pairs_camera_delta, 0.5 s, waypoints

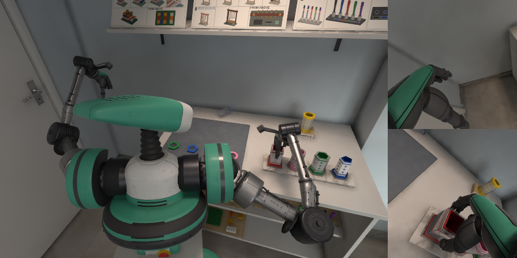R 386 100 1002, 6 81 58, 32 -57 76, 63, tips 15 8 125, 24 85 125, 7 86 125, -10 40 62, -22 40 56. L -464 -198 1153, 5 81 59, 1 59 -81, 96, tips 15 12 123, 21 -106 124, 4 -106 125, -13 -107 122, -28 -104 102. Base. Camera 784, -5 -81 -59

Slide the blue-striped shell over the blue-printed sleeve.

R: position x=-12 y=-56 z=-18 grip=+1 thumb thumb_x=+0 thumb_y=+0 thumb_z=+0 index index_x=+0 index_y=+0 index_z=+0 middle middle_x=+0 middle_y=+0 middle_z=+0 ring ring_x=+0 ring_y=+0 ring_z=+4 little little_x=+1 little_y=-1 little_z=+4 | L: position x=+0 y=+0 z=+0 | base forward=+0 left=+0 turn_left=+0.0
